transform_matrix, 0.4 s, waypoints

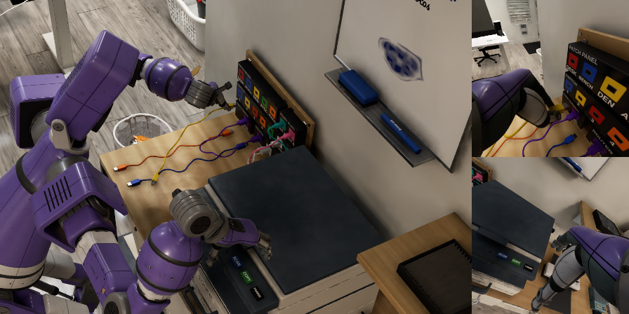R 340 -481 459, 0 0 -100, 100 0 0, 96, tips 15 -12 123, 21 106 124, 4 106 125, -13 107 122. L 621 253 189, 53 -5 -85, -8 -100 0, 2, tips 20 -35 124, 16 -59 126, 6 -45 62, -10 -43 56. Base. Camera -61 -1308 1675, 30 64 -71, 92 -38 4
right matrix: 0.000 1.000 -0.001 0.340 1.000 0.000 0.001 -0.481 0.001 -0.001 -1.000 0.459; gripper: 0.096; thumb: 0.015 -0.012 0.123; index: 0.021 0.106 0.124; middle: 0.004 0.106 0.125; ring: -0.013 0.107 0.122
left matrix: 0.847 -0.083 0.526 0.621 -0.069 -0.997 -0.046 0.253 0.528 0.003 -0.849 0.189; gripper: 0.002; thumb: 0.020 -0.035 0.124; index: 0.016 -0.059 0.126; middle: 0.006 -0.045 0.062; ring: -0.010 -0.043 0.056
base: 0.000 0.000 0.000

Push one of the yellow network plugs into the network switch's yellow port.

right matrix: 0.000 1.000 -0.001 0.341 1.000 0.000 0.001 -0.481 0.001 -0.001 -1.000 0.459
left matrix: 0.796 0.095 0.597 0.659 0.075 -0.995 0.059 0.269 0.600 -0.002 -0.800 0.168; gripper: 0.000; thumb: 0.019 -0.065 0.110; index: 0.022 -0.028 0.110; middle: 0.006 -0.044 0.063; ring: -0.010 -0.042 0.055
